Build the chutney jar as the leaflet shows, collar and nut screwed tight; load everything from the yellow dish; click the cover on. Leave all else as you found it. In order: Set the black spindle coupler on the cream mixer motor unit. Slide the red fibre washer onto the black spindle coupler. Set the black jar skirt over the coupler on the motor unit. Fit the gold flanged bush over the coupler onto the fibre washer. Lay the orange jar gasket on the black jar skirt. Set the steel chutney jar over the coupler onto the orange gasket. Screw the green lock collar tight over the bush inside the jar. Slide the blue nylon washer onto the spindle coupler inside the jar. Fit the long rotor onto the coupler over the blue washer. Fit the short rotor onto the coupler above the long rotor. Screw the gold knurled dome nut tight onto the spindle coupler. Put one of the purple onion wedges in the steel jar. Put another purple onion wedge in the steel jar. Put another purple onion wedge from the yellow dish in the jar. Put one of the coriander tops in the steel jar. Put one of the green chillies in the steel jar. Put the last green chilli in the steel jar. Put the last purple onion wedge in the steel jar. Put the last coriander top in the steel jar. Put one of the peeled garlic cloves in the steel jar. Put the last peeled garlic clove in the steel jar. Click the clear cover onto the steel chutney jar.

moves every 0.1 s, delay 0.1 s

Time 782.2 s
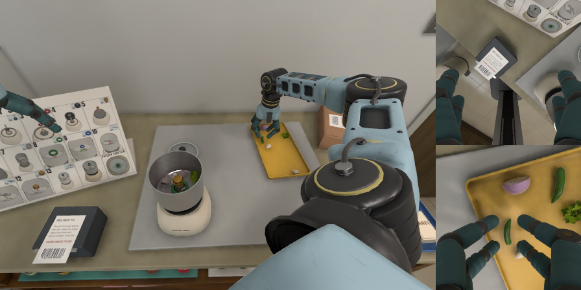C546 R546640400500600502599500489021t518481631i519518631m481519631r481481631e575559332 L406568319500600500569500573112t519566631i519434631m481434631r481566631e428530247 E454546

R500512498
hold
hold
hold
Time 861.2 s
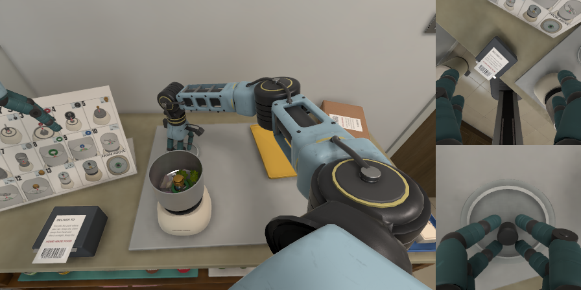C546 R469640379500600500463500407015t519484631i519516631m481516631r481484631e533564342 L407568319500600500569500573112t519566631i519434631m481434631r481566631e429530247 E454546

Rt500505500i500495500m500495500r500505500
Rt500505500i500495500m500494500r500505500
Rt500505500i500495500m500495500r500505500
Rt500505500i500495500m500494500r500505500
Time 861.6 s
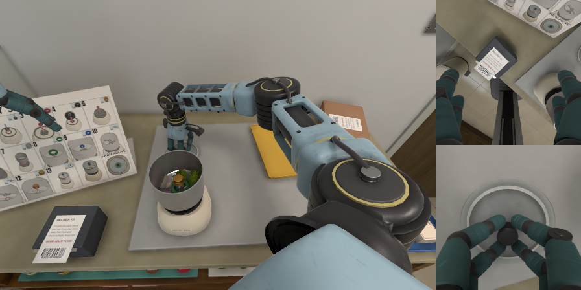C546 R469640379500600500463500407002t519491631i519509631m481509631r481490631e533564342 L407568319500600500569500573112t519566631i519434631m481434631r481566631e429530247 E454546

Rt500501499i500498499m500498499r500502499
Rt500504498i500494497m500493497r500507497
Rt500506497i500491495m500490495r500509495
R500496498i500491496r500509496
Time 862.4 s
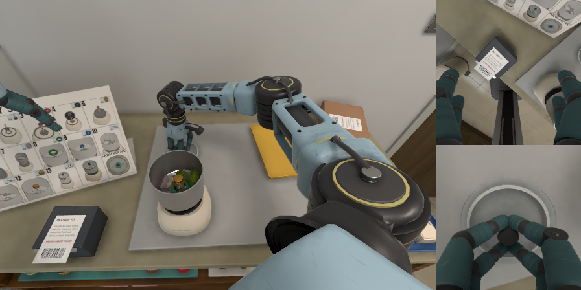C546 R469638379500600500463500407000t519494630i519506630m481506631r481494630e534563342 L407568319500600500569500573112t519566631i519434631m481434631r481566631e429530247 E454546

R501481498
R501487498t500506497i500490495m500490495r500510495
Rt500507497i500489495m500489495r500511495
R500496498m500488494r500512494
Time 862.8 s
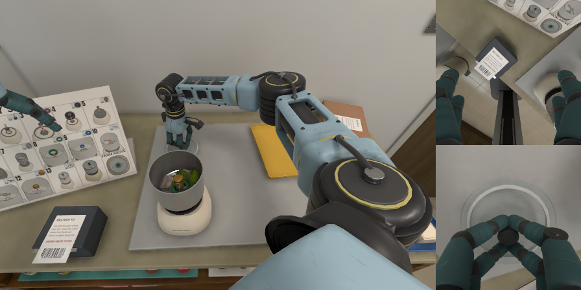C546 R469633379500600500463500407000t519494630i519506630m481506631r481494630e535561342 L407568319500600500569500573112t519566631i519434631m481434631r481566631e429530247 E454546

Rt500507497i500488495
hold
hold
R500490496
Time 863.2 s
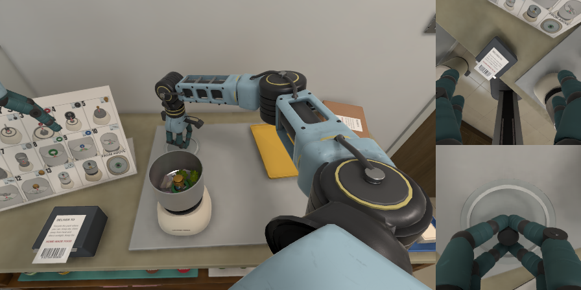C546 R469632379500600500463500407000t519494630i519506631m481506630r481494630e535561342 L407568319500600500569500573112t519566631i519434631m481434631r481566631e429530247 E454546

R501479492
R502462484500498500500
R504447476500497500500
R505434468500496500500
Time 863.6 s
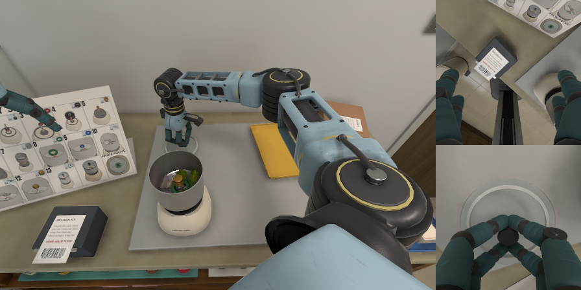C546 R470625376500600500464500407000t519494630i519506631m481506630r481494630e539558343 L407568319500600500569500573112t519566631i519434631m481434631r481566631e429530247 E454546

R506425463500495500500
R506420460500495500500
R506421456500494499500e511475499
R507431447499493499500e511476498
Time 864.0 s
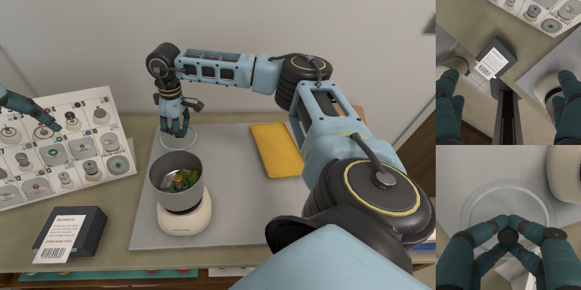C546 R471603366499600501469500405000t519494630i519506631m481506630r481494630e545551343 L406568319500600500569500573112t519566631i519434631m481434631r481566631e429530247 E454546

R509445437499492499500
R511465426499490499500
R512481420499489499500
R512492423499490499500
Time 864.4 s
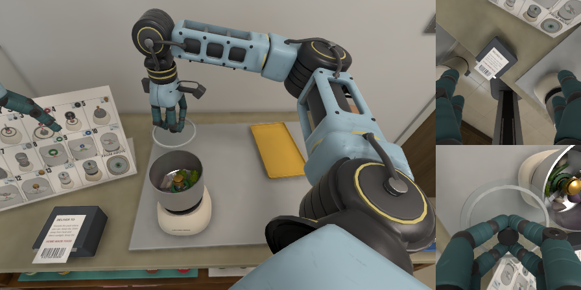C546 R473586347500600501478501403000t519494630i519506631m481506630r481494630e549546342 L406568319500600500569500573112t519566631i519434631m481434631r481566631e429531248 E454546

R511499432499491498500
R508505449499493499500
R505509465499495499500
R503508480
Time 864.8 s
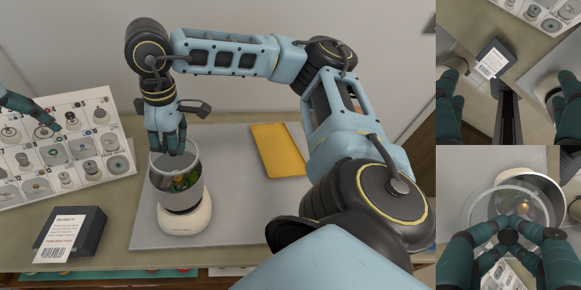C546 R477586327501600501487501401000t519494630i519506631m481506630r481494630e549546342 L406568319500600500569500573112t519566631i519434631m481434631r481566631e429531248 E454546

hold
hold
R500500497499500500500
hold
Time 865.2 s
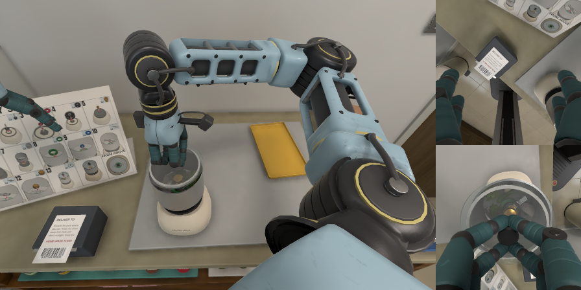C546 R477588324501600501488501401000t519494630i519506631m481506630r481494630e549546342 L407568319500600500569500573112t519566631i519434631m481434631r481566631e429531248 E454546

hold
R500503497499500499500
R500508496
R500510496499500499500
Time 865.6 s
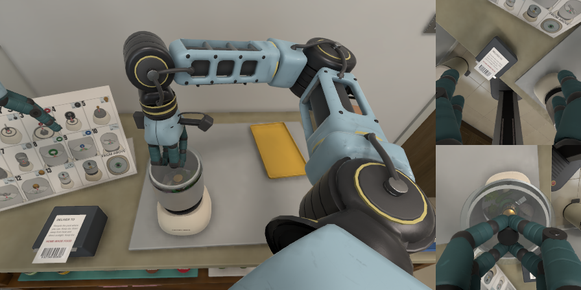C546 R477589324502600499488500401000t519494630i519506631m481506630r481494630e549547342 L406568319500600500569500573112t519566631i519434631m481434631r481566631e429531248 E454546

R500509497
R500506498
hold
Rt500506497i500491495m500490495r500510495
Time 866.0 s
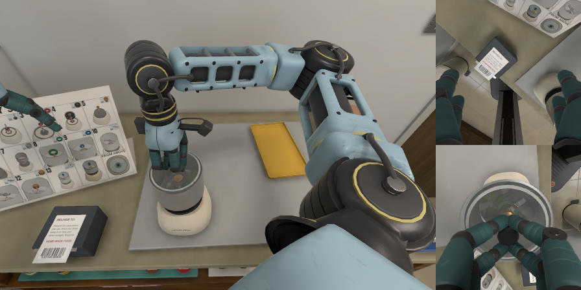C546 R477592323502600499488499401000t519494630i519506631m481506630r481494630e549547342 L406568319500600500569500573112t519566631i519434631m481434631r481566631e429531248 E454546

Rt500505498i500493497m500492497r500508497
hold
hold
R500503498i500492496m500492496
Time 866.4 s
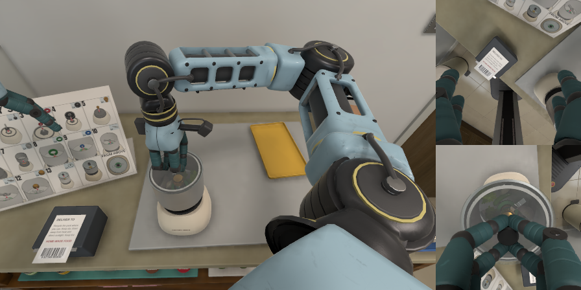C546 R477592323502600499488499401000t519494631i519506631m481506631r481494631e549547342 L406568319500600500569500573112t519566631i519434631m481434631r481566631e429531248 E454546

R500506498
R500509498
R500510498
R500512498t500506498i500491496m500490496r500509496
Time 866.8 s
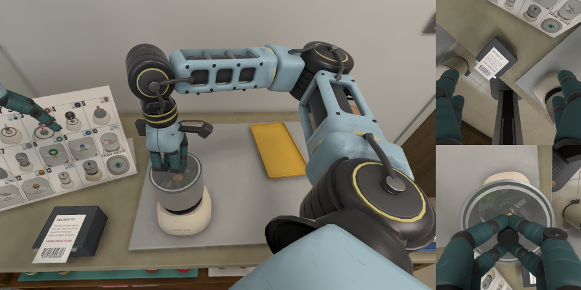C546 R477593324501600499488499401000t519494630i519506630m481506630r481494630e549548343 L406568319500600500569500573112t519566631i519434631m481434631r481566631e429531248 E454546

R500514498t500507497i500490495m500489495r500510495
R500514499t500508497i500488495m500488495r500512495
hold
hold
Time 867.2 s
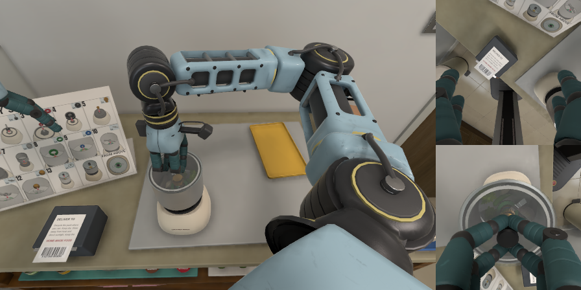C546 R476593324501600500488500401000t519494630i519506630m481505630r481494630e549548344 L406568319500600500569500573112t519566631i519434631m481434631r481566631e428531249 E454546

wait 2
R500508499
R500503499
R500500499
R500497498
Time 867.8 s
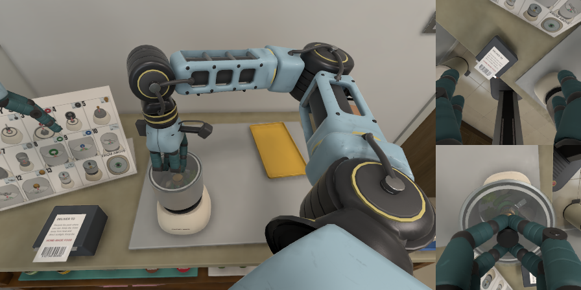C546 R477593324501600499488499401000t519494631i519506631m481506630r481494630e549548343 L406568319500600500569500573112t519566631i519434631m481434631r481566631e429531249 E454546

R500495498i500488494
R500494498
R500494498t500505497i500491496m500491496r500508496
Rt500506497i500490495m500490495r500510495
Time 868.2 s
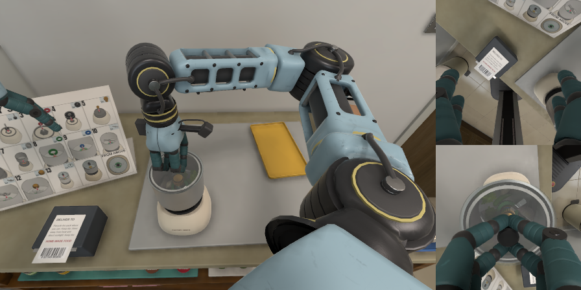C546 R477592323502600499488499401000t519495631i519506631m481506631r481494631e549548342 L406567319500600500569500573112t519566631i519434631m481434631r481566631e429531248 E454546

Rt500507497i500489495m500488495r500511495
Rt499508496i500487494m500487494r500512494
R500498498
hold
Ri500488494m500488494
Rt500503498i500494496m500494496r500506496
Rt500494500i500505499m500505499r500495499
Rt500488500i500512500m500513500r500488500
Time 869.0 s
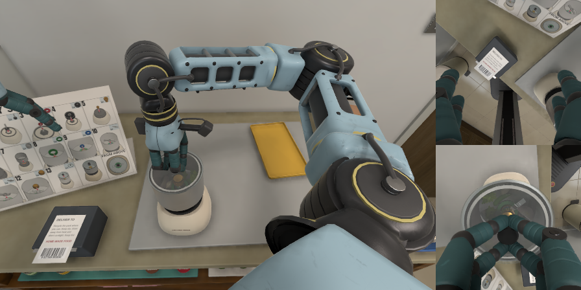C546 R477592323502600499488499401000t519494630i519506630m481506631r481493630e549548342 L406567319500600500569500573112t519566631i519434631m481434631r481566631e429531248 E454546

Rt500488501i500512501r500488501
Rm500509501
hold
Ri500502500
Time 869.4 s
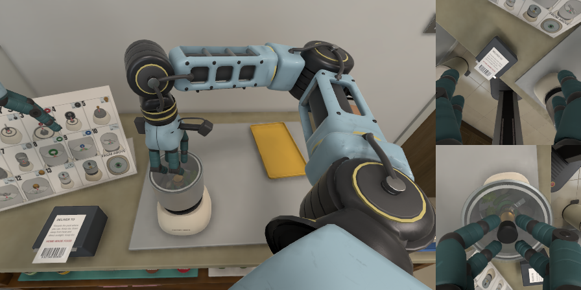C546 R477591323502600499488499401020t519482631i519518631m481518631r481482631e549548343 L406567319500600500569500573112t519566631i519434631m481434631r481566631e429531248 E454546

R500499498
R500493498
R500485498
R500473499
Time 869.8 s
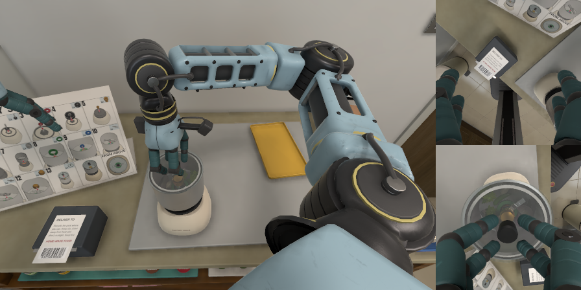C546 R477590323502600499488499401022t519481631i519519631m481518631r481481631e549547342 L406568319500600500569500573112t519566631i519434631m481434631r481566631e429531248 E454546

R500463499
R500459498e494483499
R500460498
R500467498
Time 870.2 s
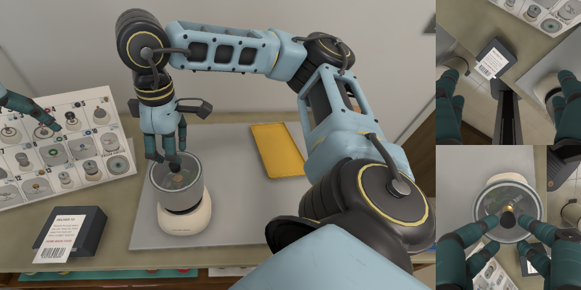C546 R477578323502600499488499401022t519481631i519519631m481518631r481481631e547543342 L406567319500600500569500573112t519566631i519434631m481434631r481566631e429531248 E454546

R500475498
R500485498
R500492498
hold
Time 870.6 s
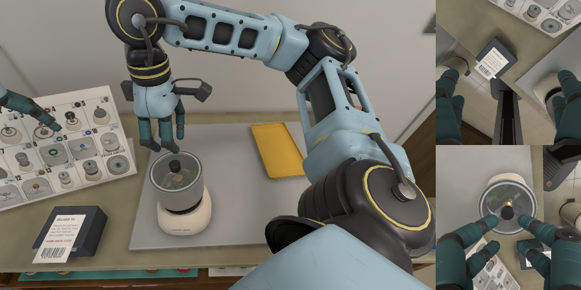C546 R477572323502600499488499401022t519481631i519519631m481518631r481481631e546540342 L406567319500600500569500573112t519566631i519434631m481434631r481566631e429531248 E454546

hold
hold
hold
hold
